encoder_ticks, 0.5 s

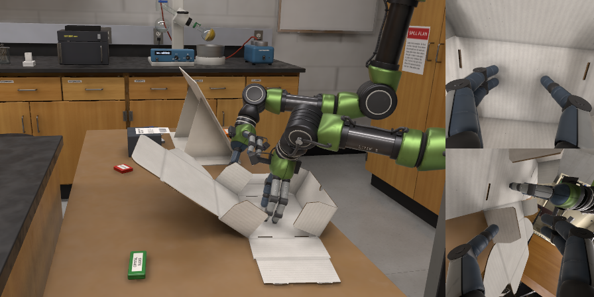R joints 16 0 93 35 -80 -120, 501 -141 89, 10 93 -36, -46 36 81, 70, tips 0 -44 145, 12 43 147, -12 43 147. L joints -26 -2 98 32 -70 104, 463 -4 21, 24 2 -97, -4 -100 -3, 70, tips 0 44 145, 12 -43 147, -12 -43 146. Torso joints 638. Base. Camera 692 947 464, -12 -95 -29, -99 11 3
2225,2048,3109,2441,1142,686,70,0,-44,145,12,43,147,-12,43,147,1756,2023,3160,2406,1250,3232,70,0,44,145,12,-43,147,-12,-43,146,638,0,0,2048

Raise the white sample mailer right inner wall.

2260,2035,3195,2142,971,866,70,0,-45,145,12,43,147,-12,43,147,1758,2022,3142,2413,1266,3218,74,0,49,146,12,-43,147,-12,-41,148,637,0,0,2048
